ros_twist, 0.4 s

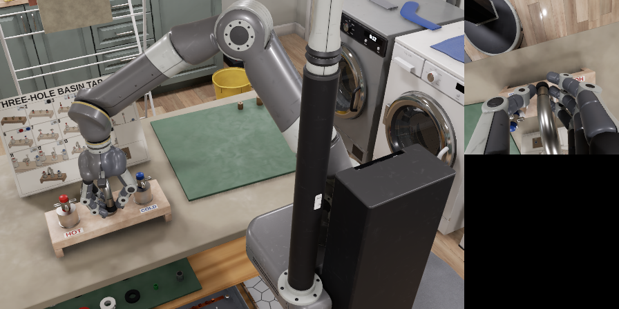R 418 417 165, -1 1 -100, 32 95 1, 23, tips 0 -22 176, 30 17 177, 0 24 179, -30 17 177. Base. Camera -586 558 1054, 71 -35 -61, -45 -89 -2

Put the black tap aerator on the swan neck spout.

twist: {linear: {x: 0.000, y: 0.000, z: 0.006}, angular: {x: 0.00, y: 0.00, z: 0.00}}
gripper: {position: 0.007}
thumb: {thumb_x: 0.000, thumb_y: 0.000, thumb_z: 0.000}
index: {index_x: 0.000, index_y: 0.000, index_z: 0.000}
middle: {middle_x: 0.000, middle_y: 0.000, middle_z: 0.000}
ring: {ring_x: 0.000, ring_y: 0.000, ring_z: 0.000}
cmd_vel: {linear: {x: 0.000, y: 0.000}, angular: {z: 0.000}}
